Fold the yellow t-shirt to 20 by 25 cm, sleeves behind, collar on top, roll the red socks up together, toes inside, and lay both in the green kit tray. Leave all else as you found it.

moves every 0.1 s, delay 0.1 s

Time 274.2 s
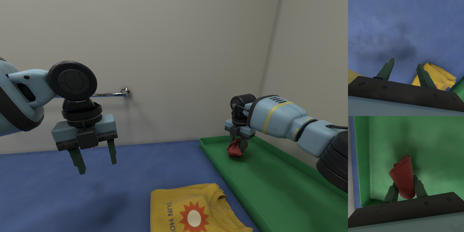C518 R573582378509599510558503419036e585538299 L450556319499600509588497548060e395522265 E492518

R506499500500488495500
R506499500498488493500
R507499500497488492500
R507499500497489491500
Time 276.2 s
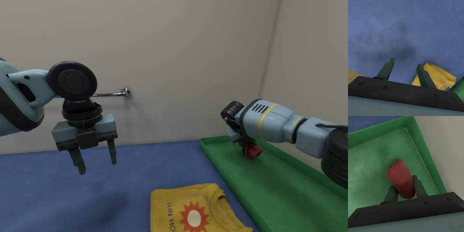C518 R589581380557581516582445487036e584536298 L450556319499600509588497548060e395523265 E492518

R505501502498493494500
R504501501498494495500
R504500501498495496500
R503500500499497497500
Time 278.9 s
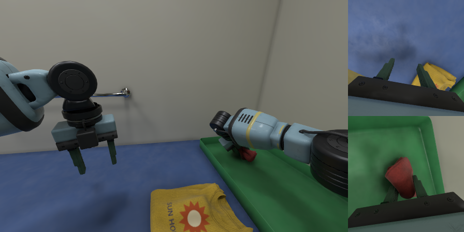C518 R582588379564574518575434503036e580539300 L450556319499600509588497548060e395522265 E492518

R498501500
hold
hold
hold
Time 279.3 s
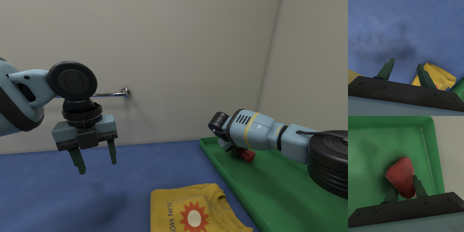C518 R581588379565574518575434504036e579539300 L450556319499600509588497548060e395522265 E492518

R501499500499500501508
R501498500499500502520
R501497500499500505500
R501497500499499508514
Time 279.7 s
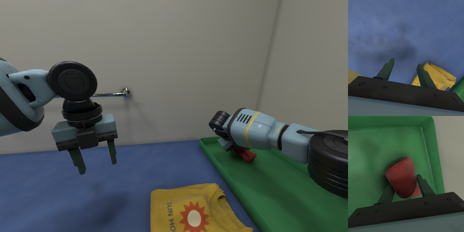C518 R581588379563576517576435505056e579539300 L450556319499600509588497548060e395522265 E492518

R501498500499499511500
R501499500498499513515
R501499500498498514500
R501500500498498514514
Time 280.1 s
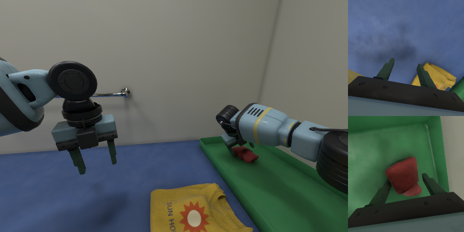C518 R581587379549586516586449507084e583538299 L450556319499600509588497548060e395523265 E492518

R501501501498498514500
R502501501498498514510
R502499501499499513500
R502496500499499512500
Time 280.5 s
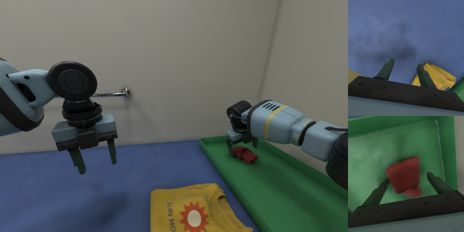C518 R582587379530594515594468511108e588538298 L450556319499600509588497548060e395522265 E492518

R501492500500499511500
R501488501501499510500
R501484501501499508500
R501482500502498507500
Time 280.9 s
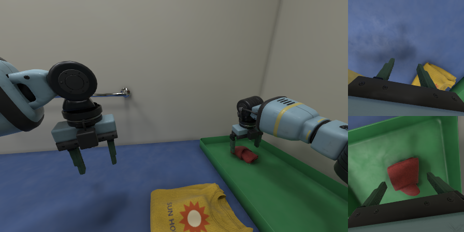C518 R583583379515598515598483512108e591538297 L450556319499600509588497548060e395522265 E492518

R502481500502499507500
R503483501501499507500
R502485501501499506500
R500488500501499506500
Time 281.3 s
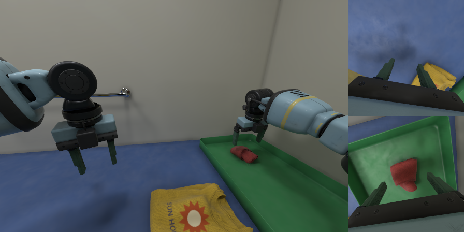C518 R583575380504598517599493514108e593535295 L450556319499600509588497548060e395523265 E492518

R501492500501499505500
R501495501500499504500
hold
R499499500500500501500
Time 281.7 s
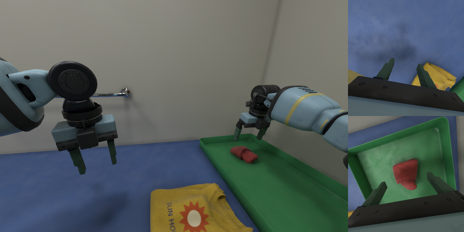C518 R584572380497598518599500515108e594534295 L450556319499600509588497548060e395523265 E492518

hold
hold
R500500500500504500500
R500500500499508501500
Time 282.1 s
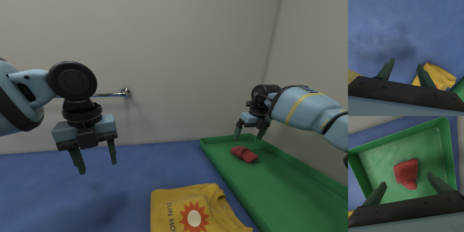C518 R584572380497598518599500514108e594534295 L450556319499600509588497548060e395523265 E492518

R500500500499511501500
R500501500499512501500
R501501500499512501500
R501501499499513502500
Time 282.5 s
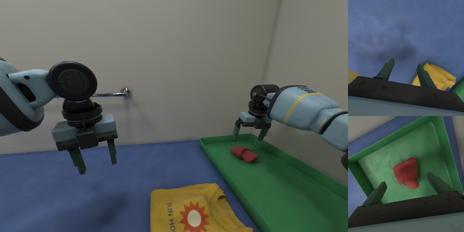C518 R584572380498598517600502498108e593534295 L450556319499600509588497548060e395522265 E492518

R500501499499514502500
R500500499498514502500
R500500500498515501500
R500501500499515501500
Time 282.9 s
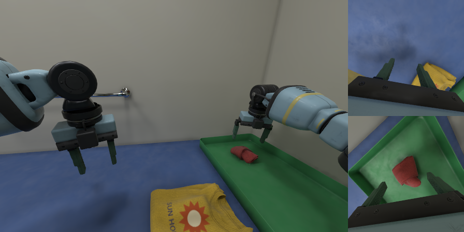C518 R584572379499599516597504477108e592534296 L450556319499600509588497548060e395523265 E492518

R500502499499516502500
R501502499498516502500
R500501499498516502500
R499501500498517502500
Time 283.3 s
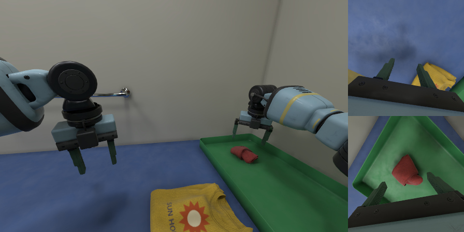C518 R584573379500599514589506455108e590534296 L450556319499600509588497548060e395523265 E492518

R500502500498517502500
R500502499498517502500
R500502499499518502500
R499502499499518502500
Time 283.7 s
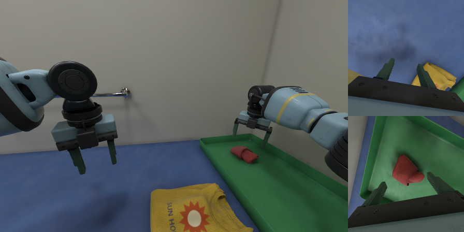C518 R584574379501599511574507433108e587534297 L450556319499600509588497548060e395522265 E492518

R500503500498518502500
R500503500498518502500
R499502500498518502500
R500502499498518502500
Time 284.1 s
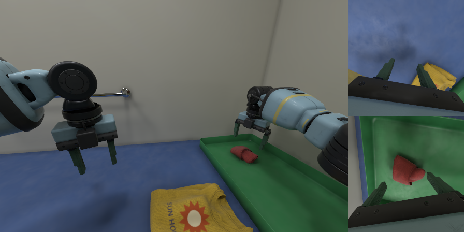C518 R584575379500600509553507415108e584534298 L450556319499600509588497548060e395522265 E492518

R500503499498519502500
R500503499498519501500
R499503500498518501500
R500504500499516502500
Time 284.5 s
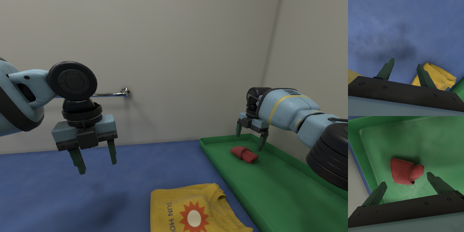C518 R584576378500600506527506404108e579535299 L450556319499600509588497548060e395522265 E492518

R500505500499510501500
R501505500e505503499
R500506500e512503499
R500507500e515503498
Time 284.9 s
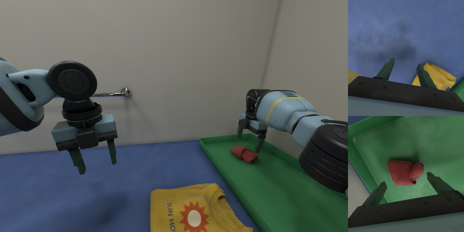C518 R584578378500600505515505401108e576536300 L450556319499600509588497548060e395522265 E492518

R500508500
R500509500
R500510500
R500510500
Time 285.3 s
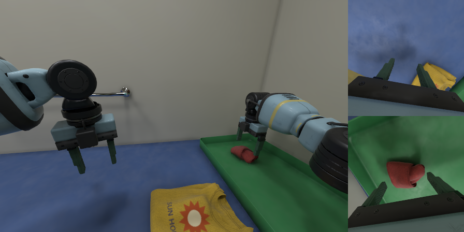C518 R584581378500600505515505401108e581537299 L450556319499600509588497548060e395522265 E492518

R500511500
R500511500
R500511500
R500510500
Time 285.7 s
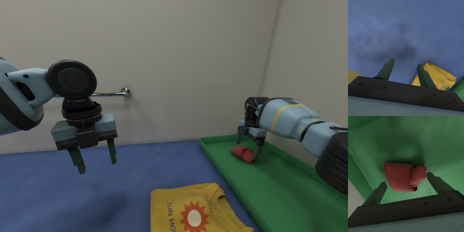C518 R584586378500600505515505401108e585539299 L450556319499600509588497548060e395522265 E492518

R500510500
R500510500
R500509500
R500508501500500500496
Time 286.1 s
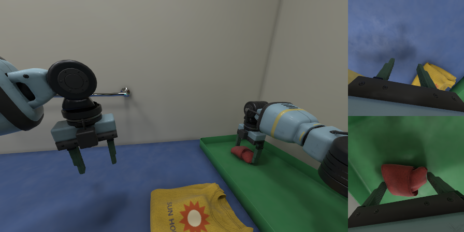C518 R584590378500600505515505401108e587541299 L450556319499600509588497548060e395522265 E492518

hold
R499501502500500500490
R500500503
R499500502500500500494
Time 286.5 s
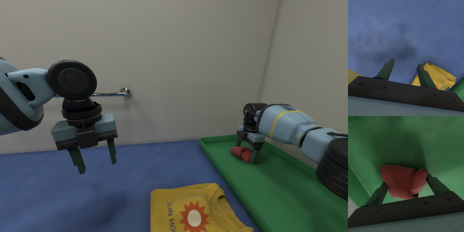C518 R584592379500600505515505401097e586542299 L450556319499600509588497548060e395522265 E492518

R500500502
R500500502
hold
hold
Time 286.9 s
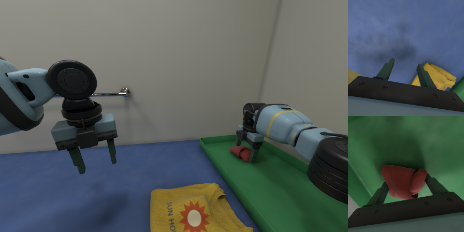C518 R584592380500600505515505401091e582543300 L450556319499600509588497548060e395522265 E492518

hold
R500499501501500501494
R500498501501500501490
R500498500501500500500
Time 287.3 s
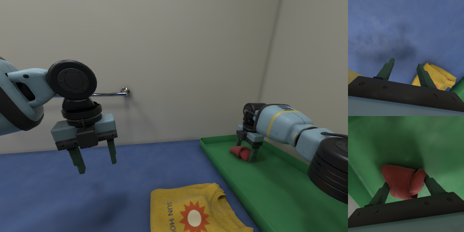C518 R584592380499600506515506401081e582543300 L450556319499600509588497548060e395522265 E492518

R500498500502500500492
R501497500
R500497500501500501495
R499497500501500501500
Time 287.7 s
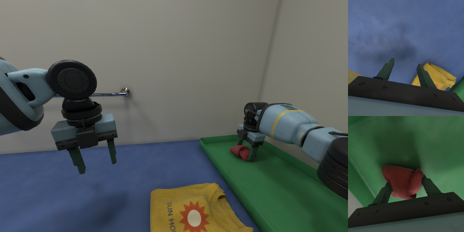C518 R584591380499600508515508401068e586542299 L450556319499600509588497548060e395522265 E492518

R500497500502500500500
hold
hold
hold
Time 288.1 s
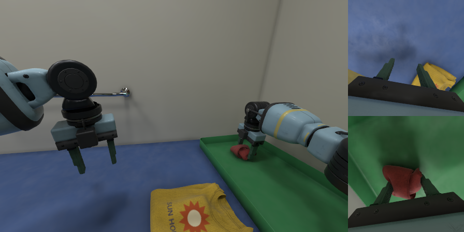C518 R584590380498600510515510402068e589541298 L450556319499600509588497548060e395522265 E492518

hold
R500500500500500500514
hold
hold
hold
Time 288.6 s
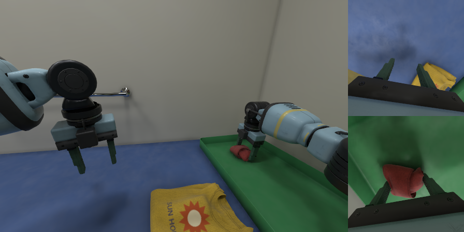C518 R584590380498600510515510402082e589541298 L450556319499600509588497548060e395522265 E492518

R500500500500500500516
hold
R500499500500500500514
R500498500
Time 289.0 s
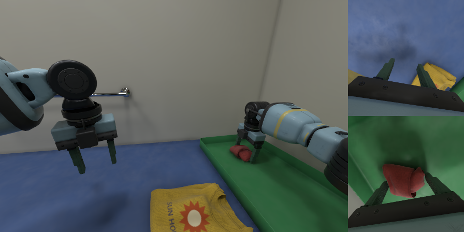C518 R584590380498600510515510402105e589541298 L450556319499600509588497548060e395522265 E492518

R500496500
R500494499500498500500
R500493499500496500500
R500492498501495500500
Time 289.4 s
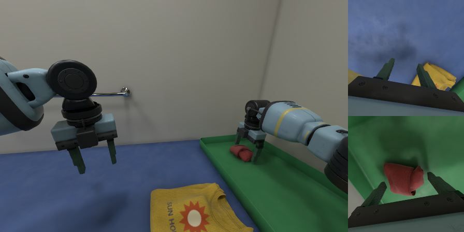C518 R584588380498600510517510402110e589541298 L450556319499600509588497548060e395522265 E492518

R500491498501495499500
R501490499501494499500
R500491499501494499500
R500492498501494500500
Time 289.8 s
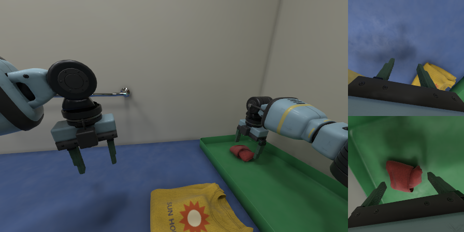C518 R584584379498599511525511404110e591539297 L450556319499600509588497548060e395522265 E492518

R500492498501493500500
R500492499502493499500
R499493499502493499500
R500494500501491499500
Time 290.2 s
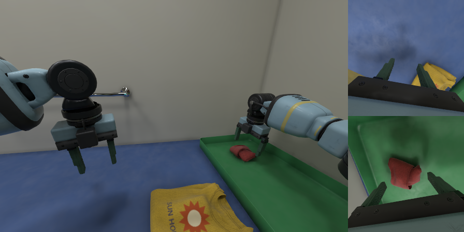C518 R583580378498599513535513407110e593537296 L450556319499600509588497548060e395522265 E492518

R500496500501489499500
R499497500501487498500
R500497500500485498500
R500497500500484498500
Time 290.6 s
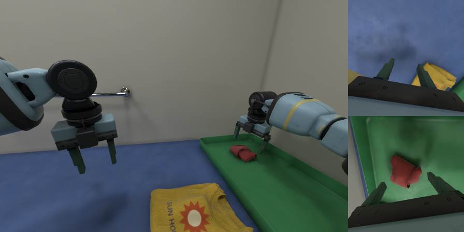C518 R583579378498599514551513415110e594536295 L450556319499600509588497548060e395522265 E492518

R500497499500484498500
R500497499501484497500
R499497500501483497500
R500497500501483498500
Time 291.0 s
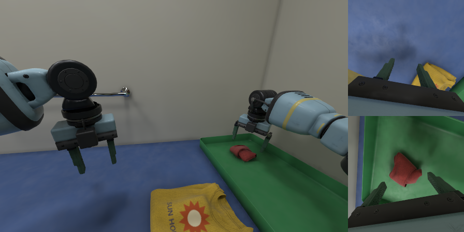C518 R583577378498599514570511430110e594536295 L450556319499600509588497548060e395522265 E492518

R500497500500484498500
R500498500500484498500
R499498501501484498500
R500498500501484498500
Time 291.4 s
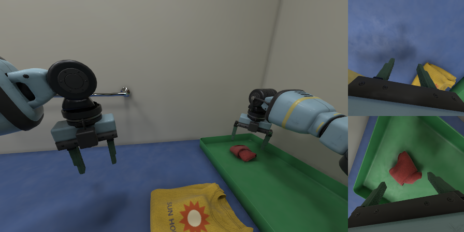C518 R583576378498599513586509450110e593535296 L450556319499600509588497548060e395522265 E492518

R500498500500484497500
R500499500500484497500
R499499501501485498500
R500499500501486498500
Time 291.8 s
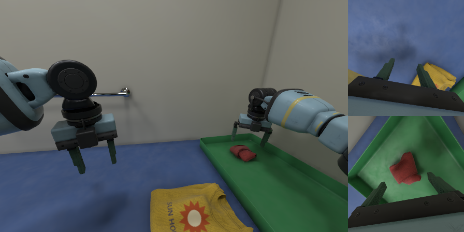C518 R583576378498599513596505472110e592535296 L450556319499600509588497548060e395522265 E492518

R500499500500486498500
R500499500500486498500
R499499501500486498500
R499500501501487498500
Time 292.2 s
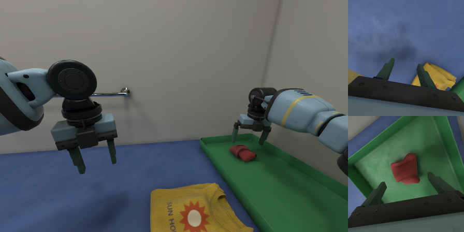C518 R583575378498599513600503493110e592535296 L450556319499600509588497548060e395522265 E492518

R499500501501488499500
R500500500500488499500
R500500500500489498500
hold
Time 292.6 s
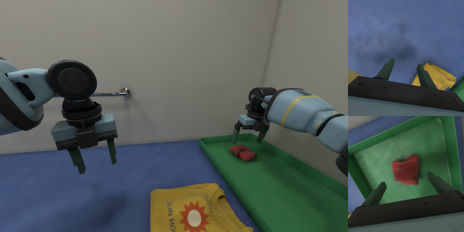C518 R583575379498599513599501511110e592535296 L450556319499600509588497548060e395522265 E492518

R500500500500498500500
hold
hold
hold
B508500500
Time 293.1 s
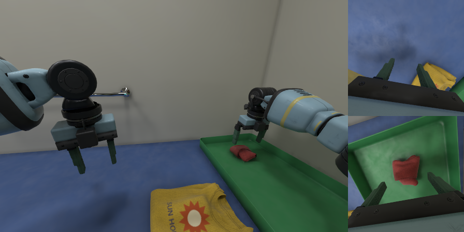C518 R583575379498599513599500515110e591535296 L450556319499600509588497548060e395522265 E492518

B520499500
B529499500
B527500500
B514500500
